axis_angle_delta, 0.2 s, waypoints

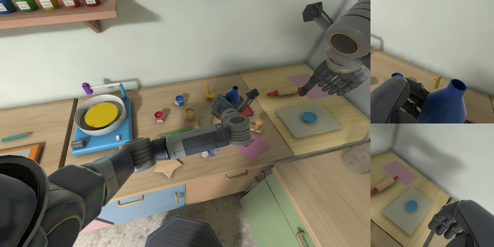R 517 -263 365, 14 6 -99, 57 -82 3, 56, tips 15 12 124, 21 82 125, 4 82 125, -12 83 122, -28 85 109. L 600 -70 180, 70 -40 -59, -51 -86 -2, 48, tips 15 -16 124, 20 -79 125, 4 -79 125, -13 -75 121, -27 -74 109. Camera 107 13 670, 58 12 -80, 20 -98 0

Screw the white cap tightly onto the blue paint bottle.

right position: -0.4 1.2 -1.0; rotation: -0.10 -0.01 0.99 5.0; thumb: 0.0 0.0 0.0; index: 0.0 -0.1 0.0; middle: 0.0 0.0 0.0; ring: 0.0 0.0 0.0; little: 0.0 0.1 0.0
left position: 1.8 4.7 1.1; rotation: 0.30 0.00 -0.95 7.3; gripper: 3.4; thumb: 0.3 -3.3 -0.9; index: 0.0 2.0 -0.4; middle: 0.0 1.2 -0.3; ring: 0.0 0.4 -0.1; little: 0.0 0.0 0.0
